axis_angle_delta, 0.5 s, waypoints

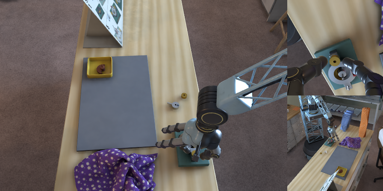R 664 37 71, 0 0 -100, 98 19 0, 32, tips 0 -29 176, 30 123 158, 0 27 178, -30 124 157. Camera 583 498 952, 33 -51 -80, -83 -56 2

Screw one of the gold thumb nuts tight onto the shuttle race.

position: -0.1 0.0 0.0; rotation: 0.00 0.00 1.00 56.1; gripper: 3.3; thumb: 0.0 0.0 0.0; index: 0.0 0.2 -0.1; middle: 0.0 0.1 0.0; ring: 0.0 -0.1 0.0
